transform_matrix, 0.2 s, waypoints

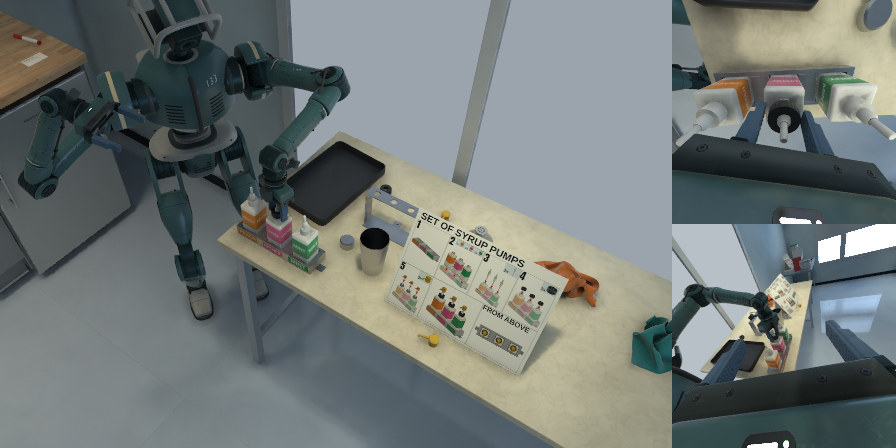R 320 -211 444, 64 73 -23, 75 -67 -3, 110. L 473 126 154, 0 1 -100, 97 26 0, 49. Base. Camera 1637 -225 1420, -61 28 -74, 41 91 1
right matrix: 0.174 0.746 0.643 0.320 0.148 -0.666 0.731 -0.211 0.974 -0.032 -0.226 0.444; gripper: 0.110
left matrix: -0.261 0.965 -0.003 0.473 0.965 0.261 0.007 0.126 0.008 -0.002 -1.000 0.154; gripper: 0.049
base: 0.000 0.000 0.000

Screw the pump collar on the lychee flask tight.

left matrix: -0.253 0.967 -0.003 0.474 0.967 0.253 0.007 0.126 0.008 -0.002 -1.000 0.154; gripper: 0.033
